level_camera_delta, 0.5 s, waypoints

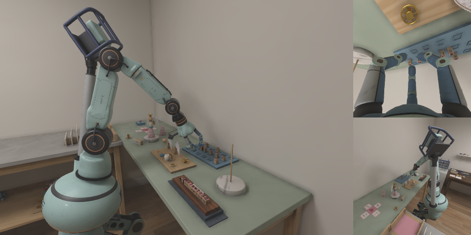R 94 357 891, 46 88 8, 37 -27 89, 28, tips 0 -22 146, 19 11 147, -19 11 146. Base. Camera 458, 0 22 98, 100 2 0

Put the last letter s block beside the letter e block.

R555520655487488556501t500500500i500500500m500500500 B500500500
